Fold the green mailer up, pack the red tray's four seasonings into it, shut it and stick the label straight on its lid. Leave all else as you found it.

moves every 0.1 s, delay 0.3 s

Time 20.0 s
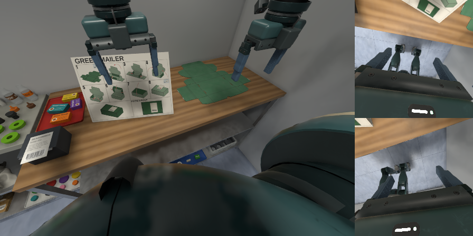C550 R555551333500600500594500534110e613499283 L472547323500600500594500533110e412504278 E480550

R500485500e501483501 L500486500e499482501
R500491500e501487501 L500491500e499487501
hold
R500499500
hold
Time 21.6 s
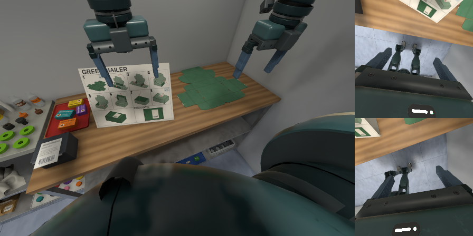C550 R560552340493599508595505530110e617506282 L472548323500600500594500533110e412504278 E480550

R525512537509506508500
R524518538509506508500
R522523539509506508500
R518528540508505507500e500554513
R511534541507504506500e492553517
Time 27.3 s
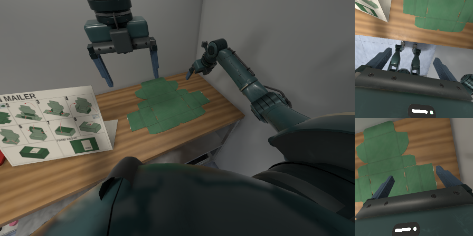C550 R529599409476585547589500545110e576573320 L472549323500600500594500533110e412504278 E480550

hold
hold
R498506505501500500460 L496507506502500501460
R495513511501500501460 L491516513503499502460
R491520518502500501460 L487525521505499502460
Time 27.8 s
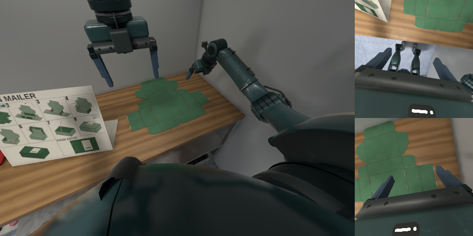C550 R529599409476585547589500545110e576573320 L472549323500600500594500533110e412504278 E480550

R489524523503500501460 L483530526507498503460
R489527524503500501460 L481534529508498503460
R490527524503500502460 L481535530508498503460
R491522520502500501460 L481536530508498504460e498513504
R493515514502501501460 L481535530508498504460
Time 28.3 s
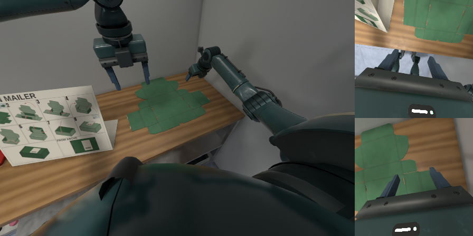C550 R525610419474583550589500545070e567573323 L465562334496599510593500536069e410511280 E480550

R497507507501501501460 L480535530508499504460
R500502502501500500460 L480535530508499503460
R500500500500500500466 L481535530509498503467
R500501500500500500500 L481535530509498504500
L481535530508498504500e506520507
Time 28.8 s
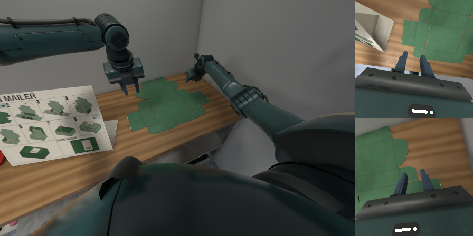C550 R523617425473581553589500545025e559571325 L454582351489596524592501539024e409520283 E480550

R500500500 L481535530508498504500e508520507
L481535530509498503500e509520507
L481535530509499503500
L481534530508498504500
L483532527507498503500
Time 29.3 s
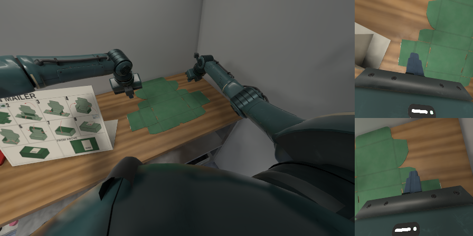C550 R523617425473581553589500545000e559572325 L444601367482591538591501542000e413531287 E480550

L487526522506499503500
L490518516505499502500
L495509509
hold
L501500501501500500500
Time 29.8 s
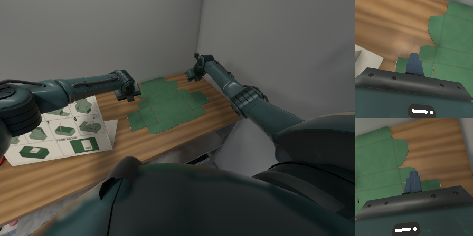C550 R523617425473581553589500545000e559572325 L436617380476585548589501545000e420544290 E480550

hold
hold
R502510502503500497500 L501509501
R505521504506500493500 L502519502
R507533506509500490500 L503529503
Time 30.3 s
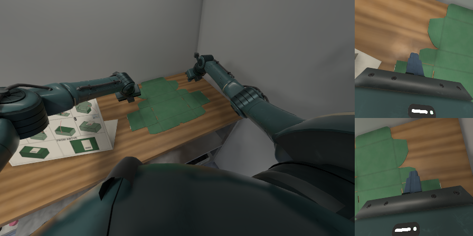C550 R523617425473581553589500545000e559572325 L436617381475584549589500545000e420545290 E480550

R508536507510499489500 L503532504
R507532505509499490500 L503528503
R505522504507500493500 L502519502
R503515502 L501512501
R501510501501500499500 L500509500
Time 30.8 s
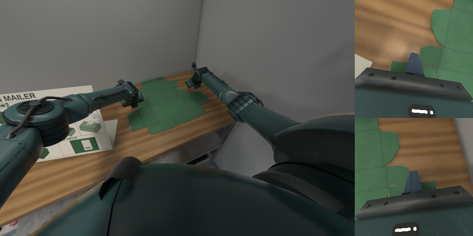C550 R527634428487575565586477545000e556577322 L437632383475584548589500545000e428556290 E480550

R500508501 L500508500
R500508500 L500508500
hold
L500502500
hold
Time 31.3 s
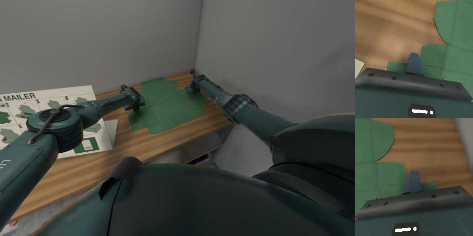C550 R527638428488574566586474544000e552577322 L437636383476584549589500545000e432561290 E480550

hold
R500504500
R500506500
R500501500 L500501501
hold
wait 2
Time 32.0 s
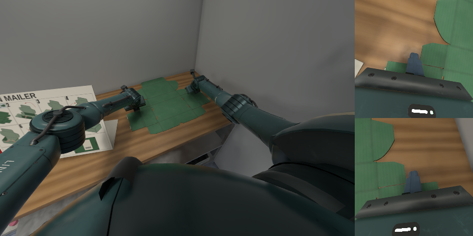C550 R527638429488574567586474544000e552577323 L437637384475584549589500545000e432561290 E480550

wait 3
R500503500
R500505500
R500506500
R500501500
hold
hold
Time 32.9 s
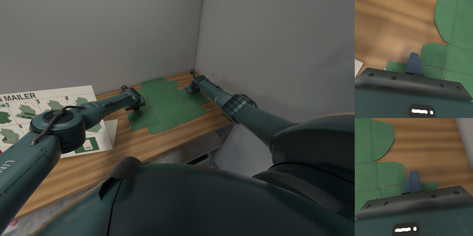C550 R527638428488574567586474544000e552577323 L437637384476584549589500545000e433561290 E480550

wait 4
R500503500
R500505500
R500507500
R500501500
hold
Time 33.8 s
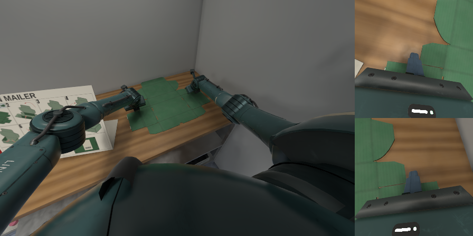C550 R527638428488574566586474544000e552577323 L437636384476584549589500545000e433561290 E480550

hold
hold
hold
hold
R504502495500501500500 L502501495
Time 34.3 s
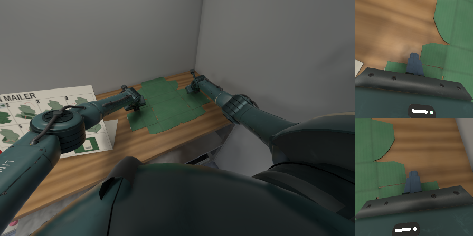C550 R527638428488574566586474544000e552577322 L437636383476584549589500545000e433561290 E480550

R506502489499502500500 L505502489
R507503485496502500500 L506503485497500499500
R506504483492502501500 L506503484494500497500
R507504481488502501500 L507503482493500496500
R507504478486502502500 L507503480492500496500
R508505475484502502500 L508503477490501495500
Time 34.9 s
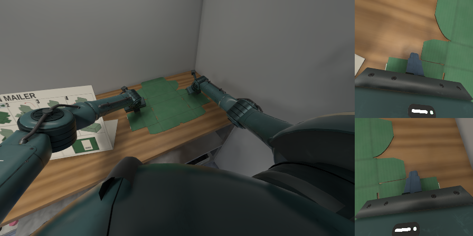C550 R529638424489576565587476543000e559581319 L439636379476585547589500545000e426558289 E480550

R508505473483501503500 L508504474489501495500
R508505472482501503500 L508504473489500495500e488495497
R509505471482501502500 L508504472488500494500e489495497
R509505470483500498500 L508504472488500494500
R510505470485500495500 L509504472488501494500
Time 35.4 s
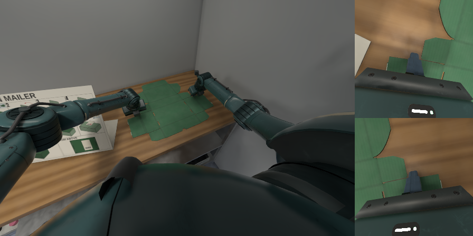C550 R532639412487589543590492544000e565581319 L442637368483593534590500545000e419555288 E480550

R509505470486500494500 L509504472488501495500
R509505471487501494500 L508504473489500495500
R509505474487501494500 L507504475490500495500
R509505475488500494500 L507504477491500496500
R508505478490500495500 L507504479492500496500
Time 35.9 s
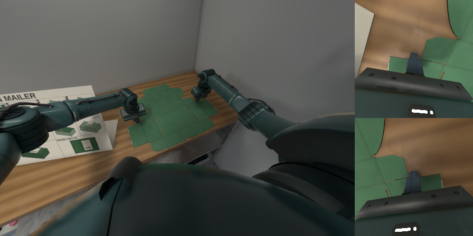C550 R536640396492598516590500543000e568581318 L447637352494599513590500544000e413555286 E480550

R507505481492500496500 L506504484493501497500
R505505488494500497500 L503503490495501498500
R502505494 L501501496498500499540
R500505499 L499493501499500500540e501493503
R498505503 L502483506500500500540
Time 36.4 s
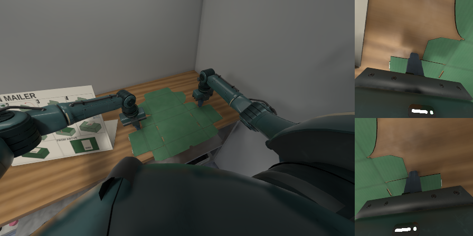C550 R539640387499600502590500543000e569581318 L449638344500600501590500543000e411556284 E480550

R497505506 L517480508503500502540
R495505509 L535487507505500503540
L548494506506500503540
L552499505506500503540e531497511
L553500503506500503540e537498512
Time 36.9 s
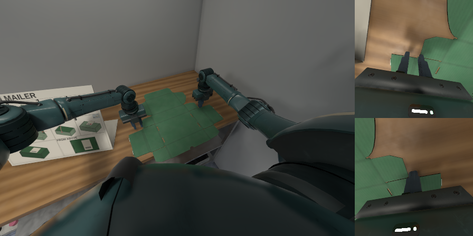C550 R539640388501600499591500542000e566579320 L454631345499600503590500543033e414551287 E480550

L551500503506500503535e537499509
L545502503506500503500e536502507
L538504503505500502500e532503504
L525508502503500501500
L514512501502500501500
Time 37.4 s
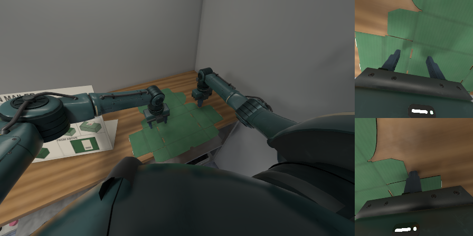C550 R538640389501600499591500542000e565579320 L484630346492598515590500543082e433551293 E480550

L505515502
L502516502
L500517501
L500515500
L499516500
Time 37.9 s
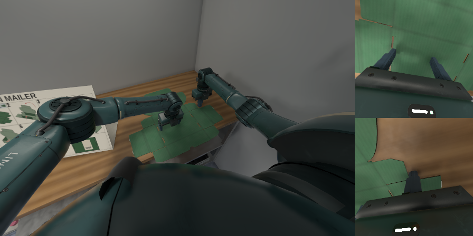C550 R538640389501600499591500542000e565579320 L492635347490598519590500544090e442556293 E480550

hold
hold
R495504504500499501500
R492503504500498501500
R491502503
R493502502
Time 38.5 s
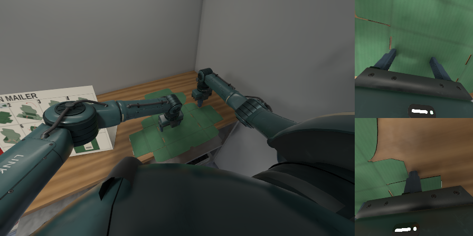C550 R538640389501600500590499543000e564579321 L492637348491598520590499544089e442556293 E480550

R494502502500499501500
R494501502
R494499501
R495495501
R494491501
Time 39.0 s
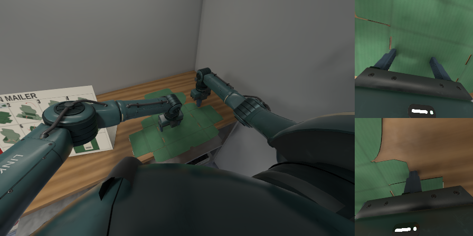C550 R537640390501600500590499544000e563579321 L492637347491598520590499544089e442556293 E480550

R493488500
R492486499
R490486498
R488487497
R486489496
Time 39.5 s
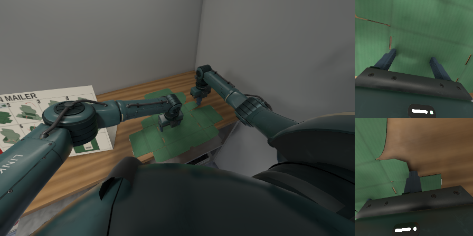C550 R536635389501600500590499544000e565578321 L492637347491598520590499544089e442556293 E480550

R483492494498499504500
R480496493497499506500
R477500491496499508500
R476503490495500509500
R476502489495500509500
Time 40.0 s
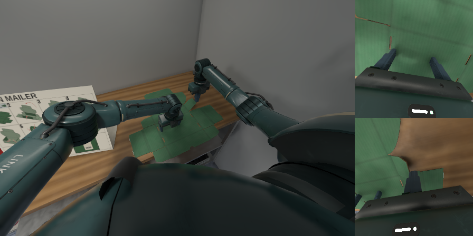C550 R530627387497600499590503545000e564578322 L492637347491598520590499544089e442556293 E480550

R474505488495500509500
R473512489496500508500
R475520490496500506500
R480524492498500504500e493508496
R486523495
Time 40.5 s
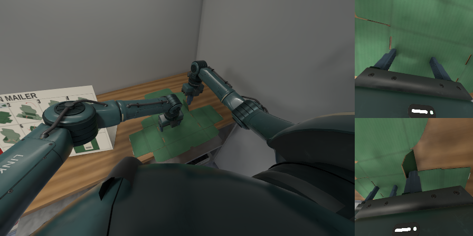C550 R516629380482598491588520544000e561582320 L492637347491598520590499544089e442556293 E480550

R492518498
hold
R503496503500500499500
R508485505500500498500
R516477509502500494500
